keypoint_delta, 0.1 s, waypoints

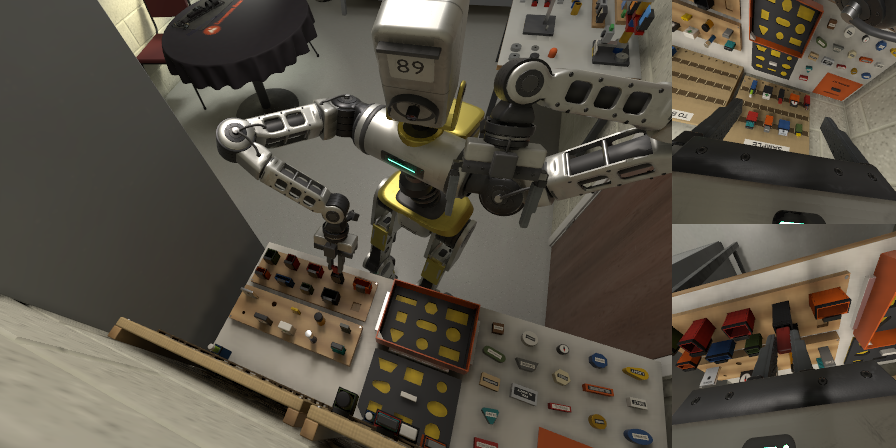R -117 866 403, -13 94 -32, 93 0 -37, 19. L 193 502 318, -15 85 -51, 96 0 -29, 110. Base. Camera 969, -11 84 53, 99 13 0

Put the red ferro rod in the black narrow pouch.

R501511501504500498493500502 L500499499500501499501501501 B500500500
